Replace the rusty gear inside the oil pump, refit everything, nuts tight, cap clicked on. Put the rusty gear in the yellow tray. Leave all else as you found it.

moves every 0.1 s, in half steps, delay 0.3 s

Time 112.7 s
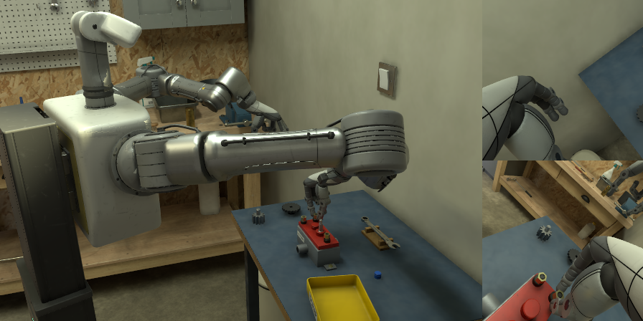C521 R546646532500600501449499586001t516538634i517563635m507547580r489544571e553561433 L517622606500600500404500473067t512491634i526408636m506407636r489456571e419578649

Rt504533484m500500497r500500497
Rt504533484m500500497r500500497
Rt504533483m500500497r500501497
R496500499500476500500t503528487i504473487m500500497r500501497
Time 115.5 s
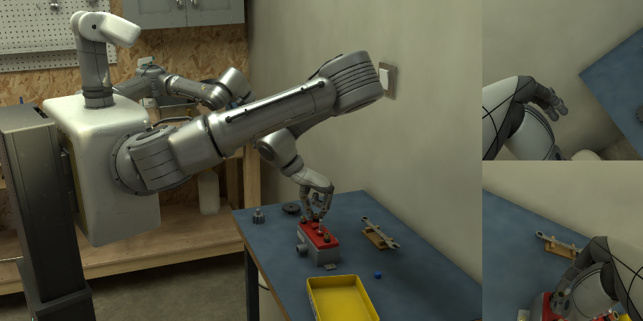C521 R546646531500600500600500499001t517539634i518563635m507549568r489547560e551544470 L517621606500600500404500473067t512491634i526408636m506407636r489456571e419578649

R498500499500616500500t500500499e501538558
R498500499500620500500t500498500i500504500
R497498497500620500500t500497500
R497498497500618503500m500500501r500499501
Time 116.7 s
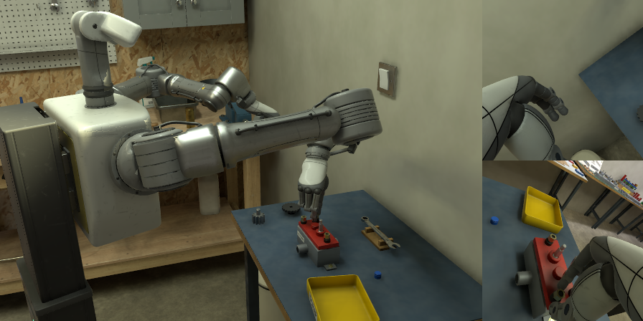C521 R546647532500600500442500419009t516533634i517569635m507547575r489543569e555566476 L517622606500600500404500473067t512491634i526408636m506407636r489456571e418578649

R498498496502618501500m500500502
R497498497503616500500m500500502
R498498499504616501500m500500502
R498498499504618501500t500502500i500497500m500500502
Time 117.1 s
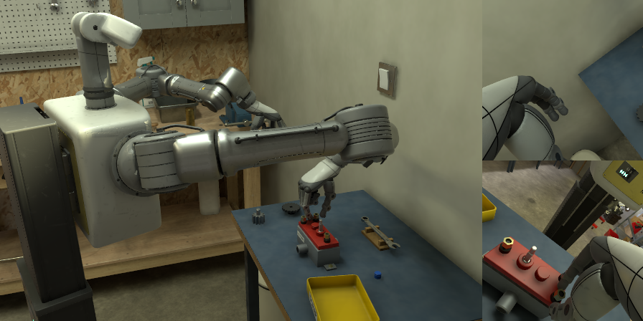C521 R546647532501600499402501478009t516532634i517568635m507547577r489544571e557568463 L517622606500600500404500473067t512491634i526408636m506407636r489456571e418578649

R498498499503618500500t500504500i500496500e480468412
R497496497504592501500i500496500
R496494499504548501500t500503500i500496500
Rt500503500i500496500
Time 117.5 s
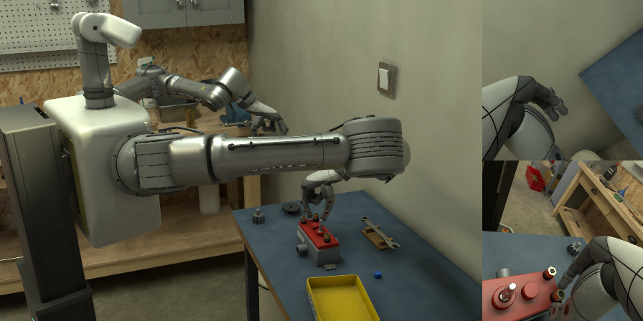C521 R546647532501600499419501558009t516532634i517569635m507547579r489544571e555566442 L517622606500600500404500473067t512491634i526408636m506407636r489456571e418578649

Ri501495500
Rt500503501i500500499
R498498499500496500500t500503499i501495498
R498500499500462500500t501509497i502489496m500500497r500500497
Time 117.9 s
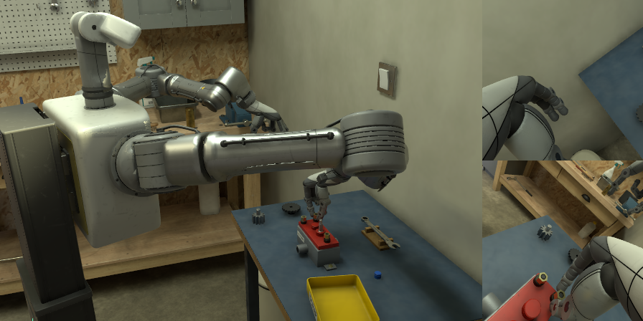C521 R546647531500600500450500586003t516536634i517564636m507547580r489544571e553562434 L517621606500600500404500473067t512491634i526408636m506407636r489456571e419578649

R498500499498418499500t501515494i503483494
R498500499498392499500t501514495i503482494m500500496r500500497
R497498500500384500500t501514495m500500497r500500497
R497498500500384500500t501513496m500500497r500500497
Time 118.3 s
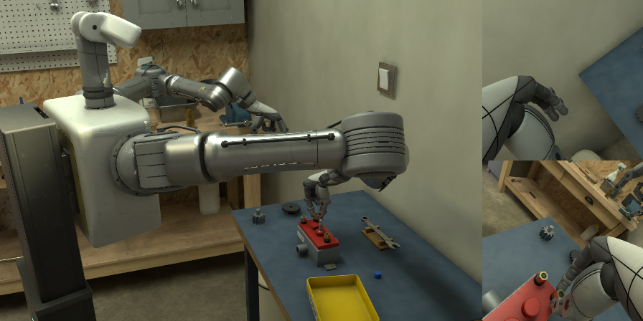C521 R546647531500600500435500576000t517539634i517563635m507547578r489544569e554565438 L517621605500600500404500473067t512491634i526408636m506407636r489456571e418578649

R498498499498384499500t501514495m500500497r500500497e506504613
R498498499497384497500t501514495m500500497r500501497
R498500499497382497500t501514495m500500497r500501497
R498500499498382496500t501515495m500500497r500501497
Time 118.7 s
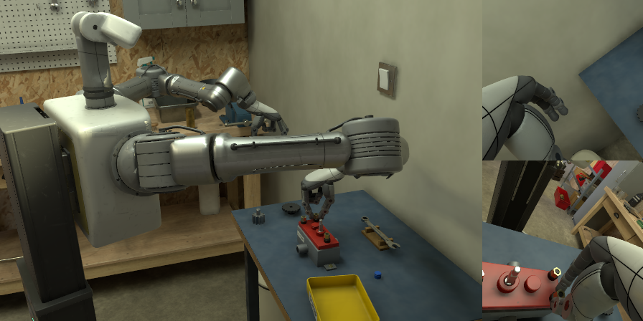C521 R546647532499600502400499504000t517538634i518562635m507547574r489544566e557569458 L517622606500600500404500473067t512491634i526408636m506407636r489456571e419578649

R498498499498384496500t501515495i502484494m500500497
R500498500498384496500t501515495m500501497r500501498e483472572
R500500500498382496500t502515495
R500498500500382497500t501515495r500501499
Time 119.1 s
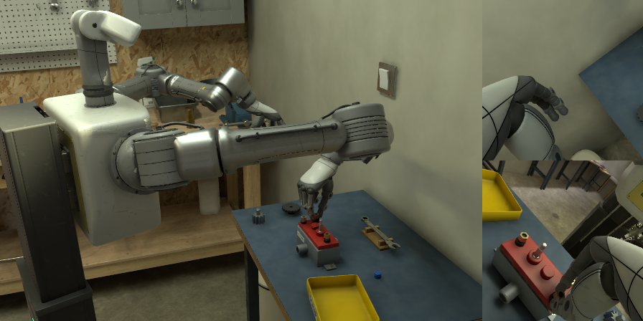C521 R546647531499600501424500436000t517538634i518562635m507547571r489545562e556568472 L517622606500600500404500473067t512491634i526408636m506407636r489456571e419577649

R500498500500384497500t501515495e486458525
R498500499500384497500t501515495
R498498499500382497500t501515495
R500498500501382498500t501515495
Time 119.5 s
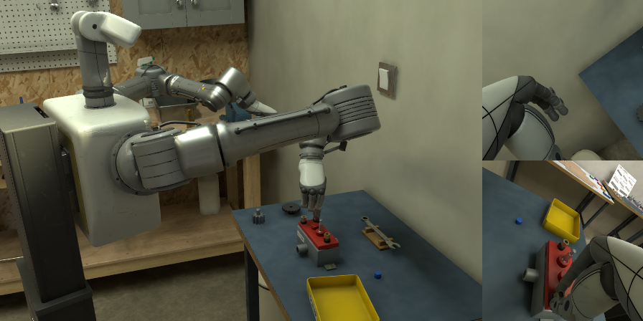C521 R546647531499600501496501400001t517538634i517562635m507548568r489546560e553561482 L517622606500600500404500473067t512491634i526408636m506407636r489456571e419578649

R500500500501382498500t501515495e497456466
R498500499501382498500t501515495
R498498499501386498500t501513496i502487495
R498498499501422498500t500505498i501494498
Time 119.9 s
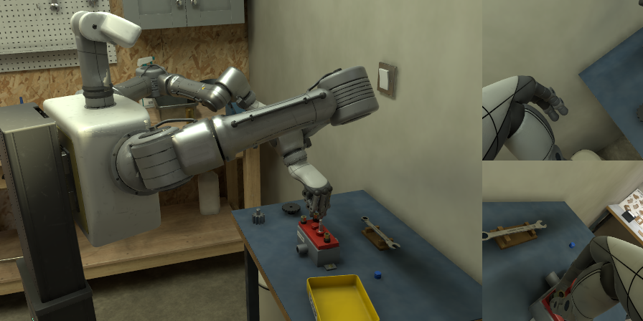C521 R546647531499600500579500438001t517538634i517562635m507548568r489546560e551550479 L517622606500600500404500473067t512491634i526408636m506407636r489456571e418578649

R498500499501470498500t500499500i500501500
R497500500502532501500
R497500500502584501500i500501500e498524558
R497500500500610500500t500500499i500501500
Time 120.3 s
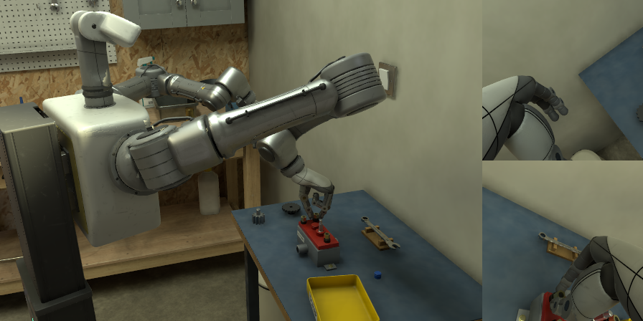C521 R546646531500600500600500498001t516538634i517562635m507548568r489546560e552545470 L517622606500600500404500473067t512491634i526408636m506407636r489456571e418578649

R498498499499618502500t500498500i500502500
R498498496499618502500t499496500i499506500m500500502r500499502
R498498496500618500500i499506499m500497504r500499506
R497500497500616500500i499504500m500499508r500497507e506544515
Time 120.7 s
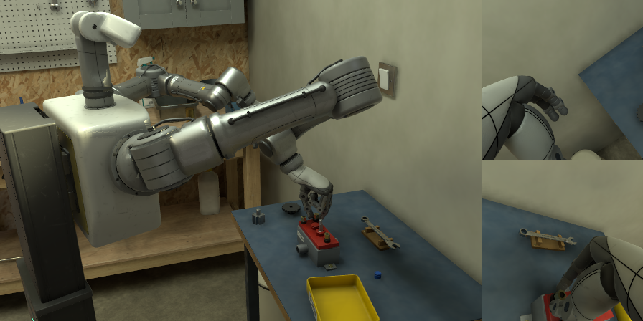C521 R546647532500600501584500446005t516536634i517565636m507548568r489546560e551551481 L517622606500600500404500473067t512491634i526408636m506407636r489456571e419578649

R498500499502616501500i500501500m500500505r500498507
R498500499502616501500i500499500m500500503r500499505
R500500497500616503500m500500502
R500500497500616503500m500500502r500500502
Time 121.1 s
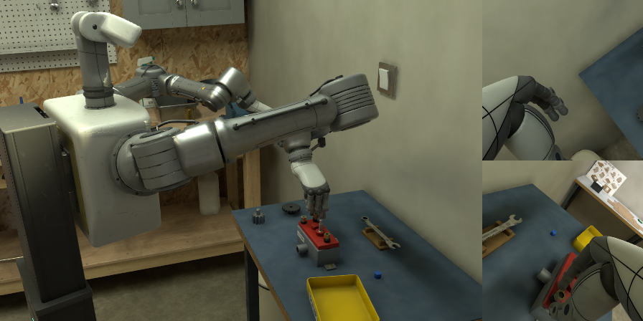C521 R546647532501600501515500401011t516532634i516571635m507546574r489544567e553560483 L517622606500600500404500473067t512491634i526408636m506407636r489456571e419578649

R500498497502614501500m499500502e514530444
R500500497502616501500m499500502
R500498497503616500500m500500502
R498500496503616500500m500500502e506512406
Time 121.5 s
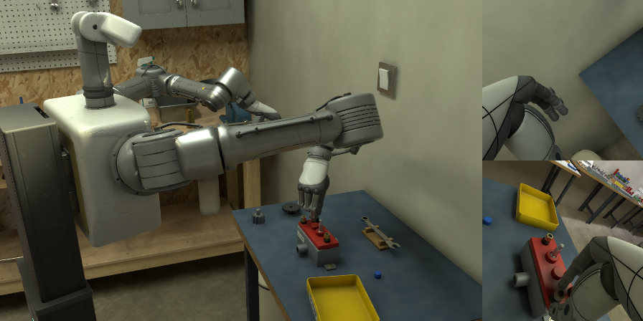C521 R546647532500600500445500417010t515532634i516570635m507547576r489543571e555566478 L517622606500600500404500473067t512491634i526408636m506407636r489456571e418578649

R498498496503616500500m500501502
R498498496502616501500
R500498497503616500500
R498500499503618500500t500503500i500496500e483480402
